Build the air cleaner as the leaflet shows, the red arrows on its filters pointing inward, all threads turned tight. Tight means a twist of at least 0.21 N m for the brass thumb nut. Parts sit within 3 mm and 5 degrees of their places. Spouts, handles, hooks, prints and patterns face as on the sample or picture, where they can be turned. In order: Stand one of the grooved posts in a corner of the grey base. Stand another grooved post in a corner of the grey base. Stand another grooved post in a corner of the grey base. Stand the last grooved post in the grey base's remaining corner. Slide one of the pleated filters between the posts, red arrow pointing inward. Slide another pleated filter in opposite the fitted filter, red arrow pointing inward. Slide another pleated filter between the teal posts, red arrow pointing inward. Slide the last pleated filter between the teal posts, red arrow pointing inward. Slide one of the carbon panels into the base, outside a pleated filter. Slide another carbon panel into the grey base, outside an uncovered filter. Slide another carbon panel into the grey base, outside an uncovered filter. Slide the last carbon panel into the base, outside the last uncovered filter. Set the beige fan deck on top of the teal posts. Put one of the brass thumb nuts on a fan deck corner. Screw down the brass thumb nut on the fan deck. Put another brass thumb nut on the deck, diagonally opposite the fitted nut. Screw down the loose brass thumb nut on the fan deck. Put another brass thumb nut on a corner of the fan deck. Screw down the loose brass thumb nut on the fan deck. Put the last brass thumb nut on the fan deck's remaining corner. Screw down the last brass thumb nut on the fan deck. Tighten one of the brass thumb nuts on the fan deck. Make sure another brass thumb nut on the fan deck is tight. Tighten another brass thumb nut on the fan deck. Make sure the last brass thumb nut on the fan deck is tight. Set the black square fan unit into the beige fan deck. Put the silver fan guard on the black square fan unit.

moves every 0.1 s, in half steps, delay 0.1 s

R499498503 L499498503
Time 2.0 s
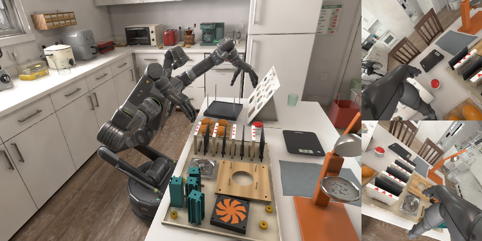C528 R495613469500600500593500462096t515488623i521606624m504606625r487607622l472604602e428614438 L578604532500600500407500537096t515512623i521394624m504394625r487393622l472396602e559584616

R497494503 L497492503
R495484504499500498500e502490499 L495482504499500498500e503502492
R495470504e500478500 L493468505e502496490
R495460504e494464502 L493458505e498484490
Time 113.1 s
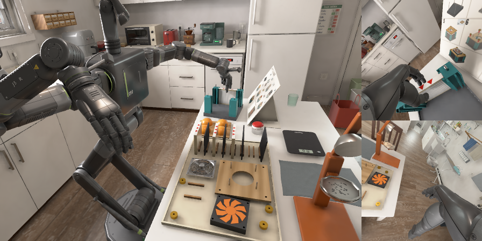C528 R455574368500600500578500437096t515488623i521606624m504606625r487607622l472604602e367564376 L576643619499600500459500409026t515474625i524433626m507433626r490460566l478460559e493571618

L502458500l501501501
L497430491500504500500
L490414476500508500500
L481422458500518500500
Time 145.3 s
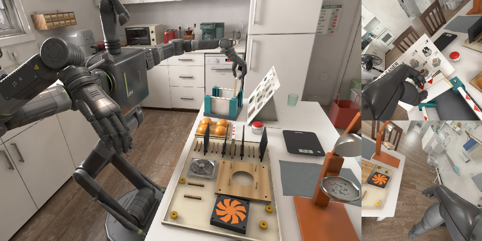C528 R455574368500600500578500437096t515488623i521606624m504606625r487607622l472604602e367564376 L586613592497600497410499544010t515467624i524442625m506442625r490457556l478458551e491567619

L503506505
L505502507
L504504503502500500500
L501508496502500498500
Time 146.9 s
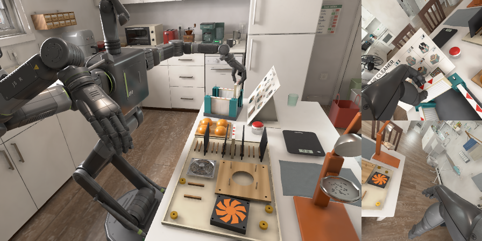C528 R455574368500600500578500437096t515488623i521606624m504606625r487607622l472604602e367564376 L586625591499600501410499544010t515467624i524442625m506442625r490457556l478458551e491568620

L502564498
L502566498
L502562500
L502554498
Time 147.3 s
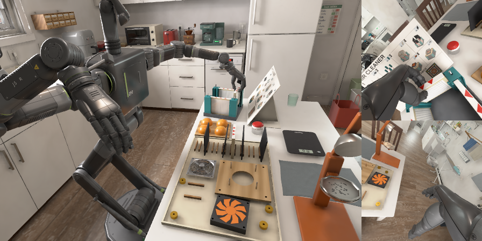C528 R455574368500600500578500437096t515488623i521606624m504606625r487607622l472604602e367564376 L586637591499600501410499544010t515467624i524442625m506442625r490457556l478458551e493571619

L502540498
L500526498
L500512498
hold
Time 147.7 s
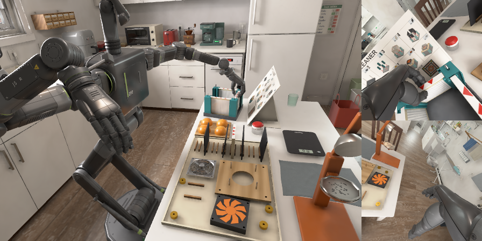C528 R455574368500600500578500437096t515488623i521606624m504606625r487607622l472604602e367564376 L587643591499600501410499544010t515467624i524442625m506442625r490457556l478458551e494572618

Lt499490497i499504499m500505498
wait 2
Lt500495499i500502499m500503499
Lt501500500i501500500m500501500
Lt500501500i500499500m500499500
Lt500501500i500498500m500498500
Lt500502500i500497500m500497500
Lt500503500i500497500m500497500
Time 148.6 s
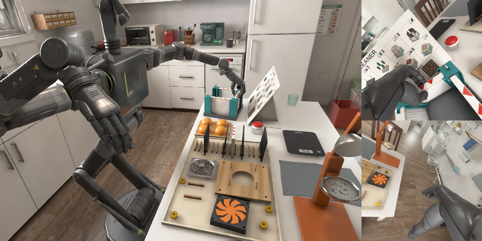C528 R455574368500600500578500437096t515488623i521606624m504606625r487607622l472604602e367564376 L587643591499600501410499544016t514470624i524439625m506439625r490457556l478458551e494572618

Lt500505500i500494500m500494500r500500503l500501503
Lt500503500m500494500r500501504
Li500496500r500503505l501502506
Lr500502505l500501504
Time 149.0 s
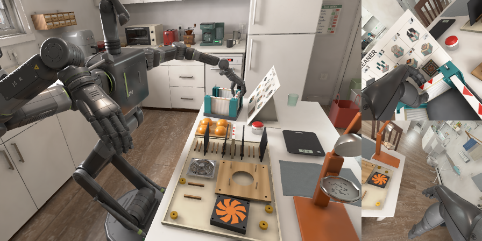C528 R455574368500600500578500437096t515488623i521606624m504606625r487607622l472604602e367564376 L587643591499600501410499544025t514474624i524433625m506433625r490459561l478460555e494572618

Lt501500500r500500504l500500503
Lr500499503l500500502
Lr500500502
Lr500500502
L502484498r500501501l501500501
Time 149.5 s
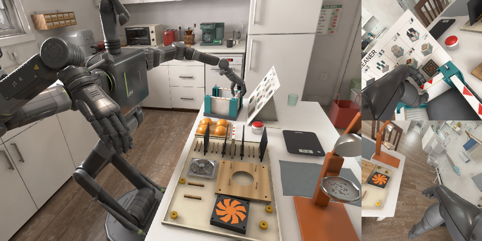C528 R455574368500600500578500437096t515488623i521606624m504606625r487607622l472604602e367564376 L587643591499600501410499544026t515474624i524433625m506433625r490459565l478460558e494572618

L502458500
L499430492r500500501e490482508
L494416477l500501501e486476510
L487424447500498500500
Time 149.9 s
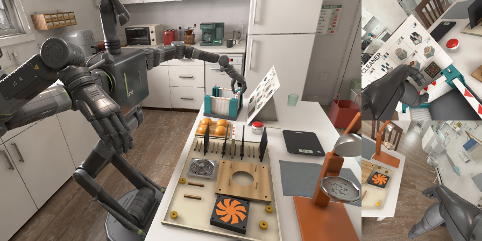C528 R455574368500600500578500437096t515488623i521606624m504606625r487607622l472604602e367564376 L586631589499600501410499544026t515474624i524433625m506433625r490460566l479461559e492569619

L478450415500496500500
L473476390500496500500
L470494383500494502500
L472502383500494502500
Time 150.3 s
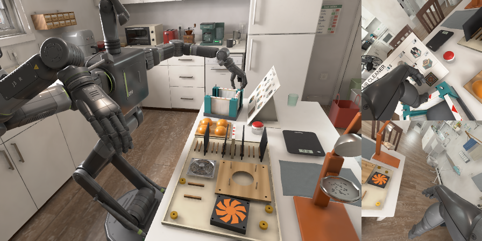C528 R454574368500600500578500437096t515488623i521606624m504606625r487607622l472604602e367564376 L581625570500600501409499541026t515474624i524433625m506433625r490459566l479461560e492568619

L472504381500492500500
L472504383498492500500
L470506383498492500500e544494467
L470506383498494500500
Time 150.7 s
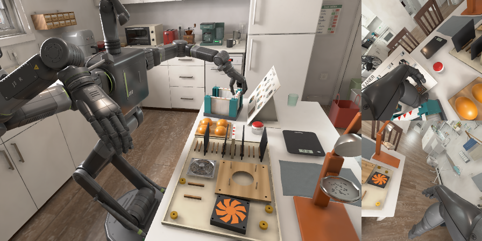C528 R455574368500600500578500437096t515488623i521606624m504606625r487607622l472604602e367564376 L576626549500600501407499536026t515474624i524433625m506433625r490459566l479461560e500568613

L472506383500494500500
L472508385500494502500
L472506385498492502500
L470506385498492500500e560498427
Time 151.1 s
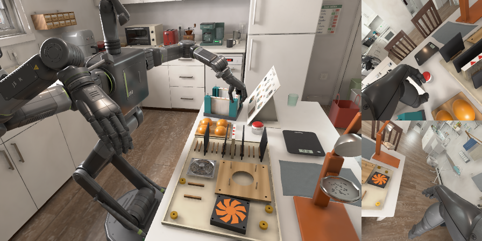C528 R455574368500600500578500437096t515488623i521606624m504606625r487607622l472604602e367564376 L569627526500600501405499532026t515474624i524433625m506433625r490459566l479461560e512568602

L470506385500494500500
L472508385500494500500
L472512385500492500500
L472520394e544510402
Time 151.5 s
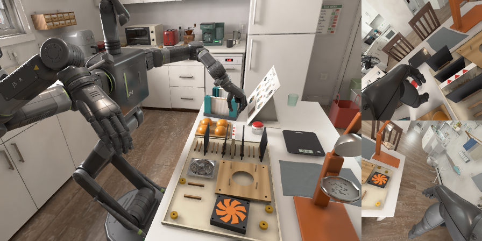C528 R455574368500600500578500437096t515488623i521606624m504606625r487607622l472604602e367564376 L563629502500600500404500528026t515474624i524433625m506433625r490459566l479461560e524569583

L474528404498496500500
L482536430
L490540464
L499532492
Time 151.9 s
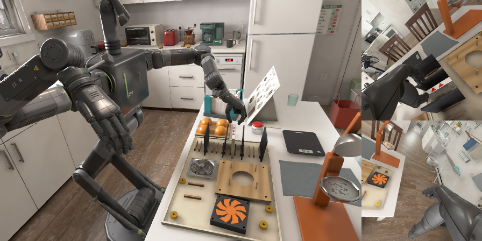C528 R455575367500600500578500437096t515488623i521606624m504606625r487607622l472604602e367564375 L558636484500600500403500525026t515474624i524433625m506433625r490459566l479461560e529573569

L500518502
hold
hold
L500498500
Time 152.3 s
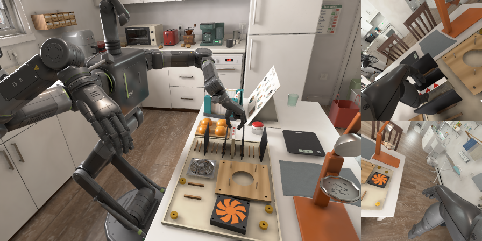C528 R455574368500600500578500437096t515488623i521606624m504606625r487607622l472604602e367564375 L558638484500600500403500525026t515474624i524433625m506433625r490459566l479461560e529575568

hold
hold
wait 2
L501500504
L501500506
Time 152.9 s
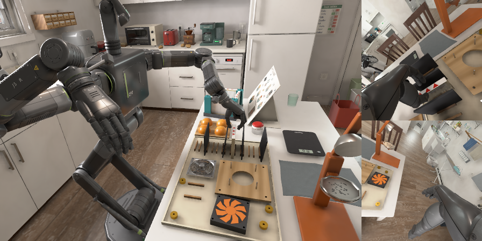C528 R455574367500600500578500437096t515488623i521606624m504606625r487607622l472604602e367564375 L558638483500600500403500525026t515474624i524433625m506433625r490459566l479461560e529575568

hold
hold
hold
L500518502502502500500
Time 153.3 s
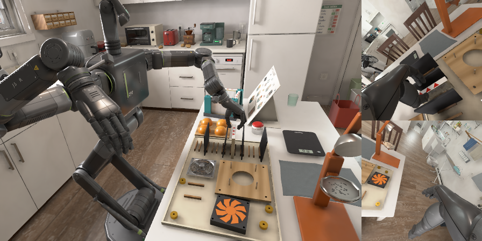C528 R455574367500600500578500437096t515488623i521606624m504606625r487607622l472604602e367564375 L558638484500600500403500525026t515474624i524433625m506433625r490459566l479461560e529575569

L500538502
L500544502
L502532502
L502518502
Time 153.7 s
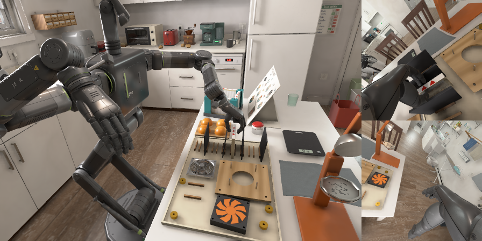C528 R455574367500600500578500437096t515488623i521606624m504606625r487607622l472604602e367564375 L558646484500600501403500526026t515474624i524433625m506433625r490459566l479461560e528579568

hold
hold
hold
Lt500496500i500504500m500505500
hold
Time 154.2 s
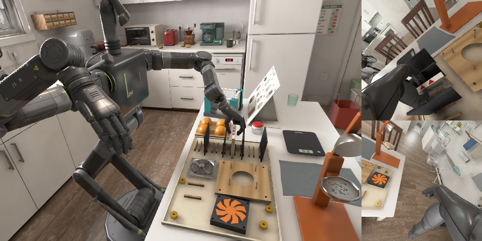C528 R455574367500600500578500437096t515488623i521606624m504606625r487607622l472604602e367564375 L558646484500600501403500526022t515472624i524435625m506435625r490459566l479461560e528579568

Lt500496500i500504500m500505500
Lt500496500i500504500m500505500
Li500504500m500505500
Lt500497500i500504500m500505500
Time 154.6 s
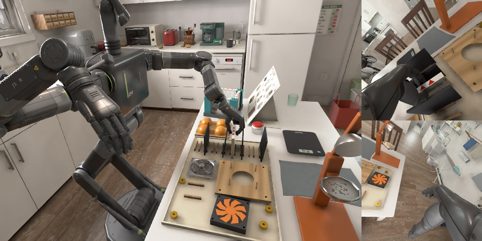C528 R455574367500600500578500437096t515488623i521606624m504606625r487607622l472604602e367564375 L558646484500600501403500526013t515468624i524440625m506441626r490459566l479461560e528579568

Lt500501500i500504500m500500499
Li500505500
Lt500496499i500501500m500503499
Lt500490498i499501499m500505499r500500498l500499499
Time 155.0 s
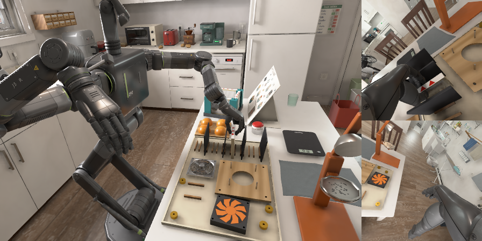C528 R455574367500600500578500437096t515488623i521606624m504606625r487607622l472604602e367564375 L558646484500600501403500526012t515469624i524442626m506442625r490459566l479461560e528579568

Lt501486496i499503498m500507498r500500497l501500497
Li499505498l501500497
L500486502m499507497r500500497l501499497e500488500
L500460502r500500497l501500497e501472504
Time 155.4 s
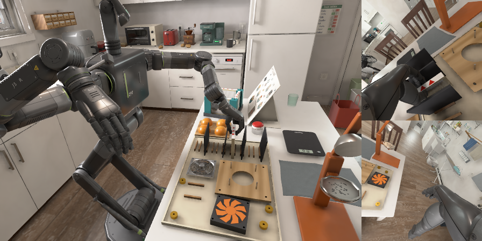C528 R455574367500600500578500437096t515488623i521606624m504606625r487607622l472604602e367564376 L558645484500600501403500526010t515467624i524441625m506442625r490459562l479460556e528579568

L502430502r500500497l500500498e503458507
L500408502t501489497r500500497l500500498e503454509
L499394508500502500500e499448516
L498388522r500499497l500499498e492444531
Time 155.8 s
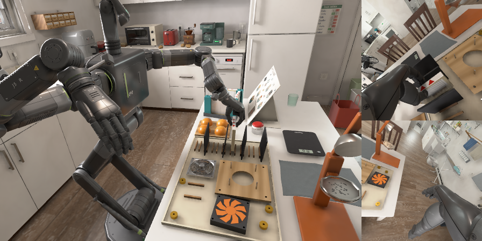C528 R455575367500600500578500437096t515488623i521606624m504606625r487607622l472604602e367564376 L558629485500600501404500527010t516467624i524441625m506442625r490460559l479460554e528569570

L498404548e483450548
L495422574500502500500
L495444597t500489497r499499498l500499499
L493464608500504500500
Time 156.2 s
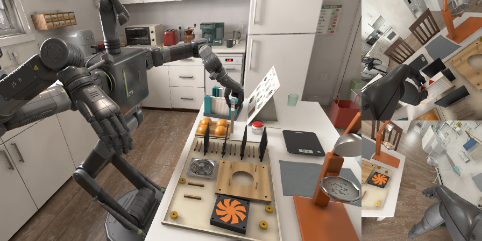C528 R455574368500600500578500437096t515488623i521606624m504606625r487607622l472604602e367563376 L557612501501600501404501528010t516467624i524441625m506442625r490458557l478459552e523562584

L492474612500506500500
L492480612500506502500
L492484612500506502500
L494486613
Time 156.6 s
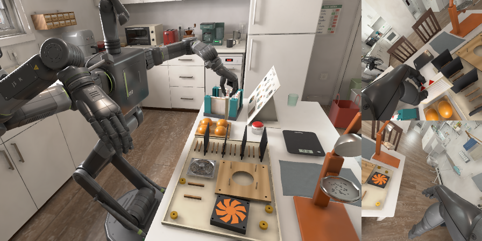C528 R455574368500600500578500437096t515488623i521606624m504606625r487607622l472604602e367564376 L555608521500600500405500532010t515467624i524442625m506442625r490458556l478459552e509563605

L494486613502504500500
L494486613500506500500
L494486615500506500500
L492488612500506500500
